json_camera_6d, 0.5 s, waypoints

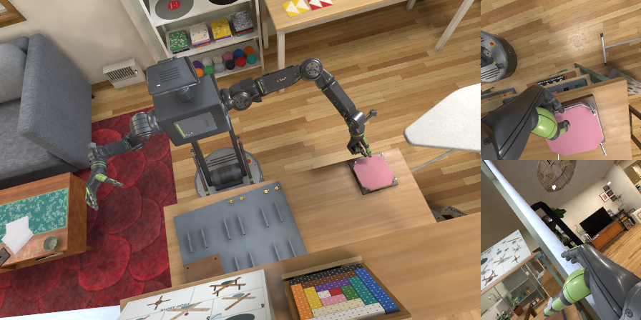R -526 136 1137, 79 54 -27, -59 60 -53, 96, tips 15 -12 123, 21 106 124, 4 106 125, -13 107 122, -28 104 102. L 606 -25 1376, 56 82 11, 16 2 -99, 7, tips 15 -31 124, 15 -63 125, 7 -43 74, -10 -40 66, -21 -39 59. Base. Camera 2226, -14 -40 -91
{"right": {"position": [-0.526, 0.136, 1.137], "rotation": [0.125, -0.586, -0.801, -0.594, 0.602, -0.533], "gripper": 0.096, "thumb": [0.015, -0.012, 0.123], "index": [0.021, 0.106, 0.124], "middle": [0.004, 0.106, 0.125], "ring": [-0.013, 0.107, 0.122], "little": [-0.028, 0.104, 0.102]}, "left": {"position": [0.606, -0.025, 1.376], "rotation": [0.810, -0.574, 0.123, 0.163, 0.018, -0.987], "gripper": 0.007, "thumb": [0.015, -0.031, 0.124], "index": [0.015, -0.063, 0.125], "middle": [0.007, -0.043, 0.074], "ring": [-0.010, -0.040, 0.066], "little": [-0.021, -0.039, 0.059]}, "base": [0.000, 0.000, 0.000]}

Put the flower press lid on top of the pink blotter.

{"right": {"position": [-0.526, 0.136, 1.137], "rotation": [0.124, -0.585, -0.801, -0.595, 0.603, -0.532], "gripper": 0.096, "thumb": [0.015, -0.012, 0.123], "index": [0.021, 0.106, 0.124], "middle": [0.004, 0.106, 0.125], "ring": [-0.013, 0.107, 0.122], "little": [-0.028, 0.104, 0.102]}, "left": {"position": [0.590, -0.052, 1.349], "rotation": [0.805, -0.580, 0.126, 0.171, 0.022, -0.985], "gripper": 0.007, "thumb": [0.015, -0.031, 0.124], "index": [0.016, -0.063, 0.126], "middle": [0.007, -0.043, 0.074], "ring": [-0.010, -0.040, 0.065], "little": [-0.021, -0.040, 0.059]}, "base": [0.000, 0.000, 0.000]}
